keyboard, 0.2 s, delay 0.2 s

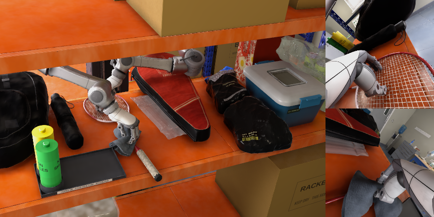R -77 1029 1323, 9 100 -3, 94 -10 -34, 10, tips 15 27 134, 25 51 135, 7 54 136, -11 52 131. L -210 1042 1582, 0 100 -1, 70 1 72, 53, tips 13 -18 134, 24 -84 135, 7 -91 135, -11 -91 131. Base. Camera 1064, 3 55 83, 100 -5 0

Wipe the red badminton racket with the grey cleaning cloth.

R> d16 r4 s34 k2 e5 l3 x10 L> z4 thumb 0 2 0 middle 0 -1 0
